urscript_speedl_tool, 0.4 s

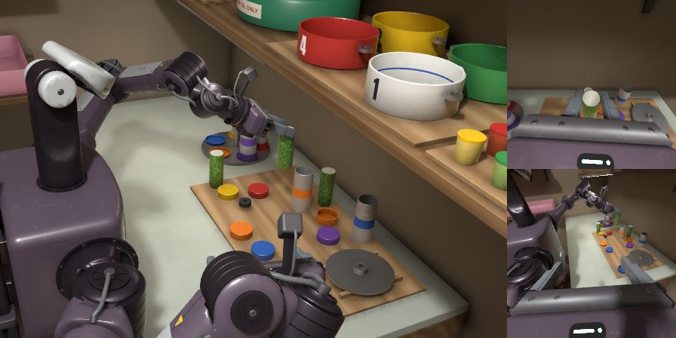R 30 500 620, -21 36 91, 98 0 22, 110. L 107 581 1208, 85 42 32, 35 0 -94, 35. Base. Camera 827, 3 50 87, 100 -5 0

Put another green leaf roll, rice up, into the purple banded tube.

speedl(in_tool([0.000, 0.000, 0.001, 0.00, 0.00, 0.00]), a=5) # right
rq_move(0) # right
speedl(in_tool([0.011, -0.313, 0.027, 0.58, -0.01, -0.28]), a=5) # left
rq_move(175) # left
set_base([0.000, 0.000, 0.000])
